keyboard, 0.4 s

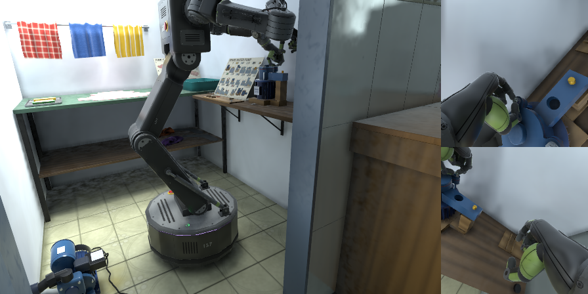R 322 -9 1332, 0 100 0, 87 0 50, 23, tips 17 21 106, 17 73 107, 6 44 74, -10 40 66, -21 39 60. L 321 59 1625, 0 100 1, -97 0 -24, 0, tips 17 -36 106, 18 -58 108, 7 -44 64, -10 -42 58, -22 -41 53. Base. Camera 1027, -1 32 95, 100 3 0

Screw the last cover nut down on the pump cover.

R> s1 L> a1 s1 q44 z11 thumb -1 8 1 index -1 -6 0 middle 0 2 7 ring 0 2 4 little 0 1 3
